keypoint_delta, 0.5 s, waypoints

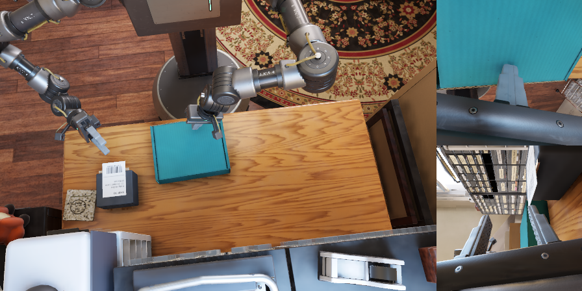R -402 1049 316, 70 -3 -71, -14 97 -18, 54. L -107 1078 395, -37 93 -6, -92 -38 -14, 0. Base. Camera 1160, -3 96 29, 100 3 0

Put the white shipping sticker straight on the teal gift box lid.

R510505500465526460481517494 L499486498501500500501500500 B500500500
